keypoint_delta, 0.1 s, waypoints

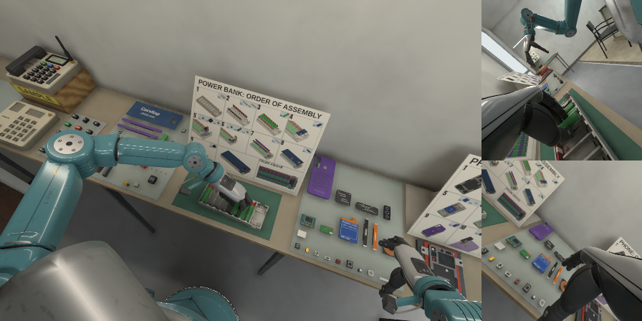R 382 613 76, 0 100 0, 33 0 94, 96, tips 15 -12 123, 21 106 124, 4 106 125. L 23 725 272, 17 98 -7, -90 19 40, 14, tips 15 -32 125, 21 -61 125, 4 -61 126. Base. Camera 1620, 4 86 52, 100 -5 0

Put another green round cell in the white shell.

R500500500500500500500500500t500500500 L489505501533495492509496503t500500500 B500500500
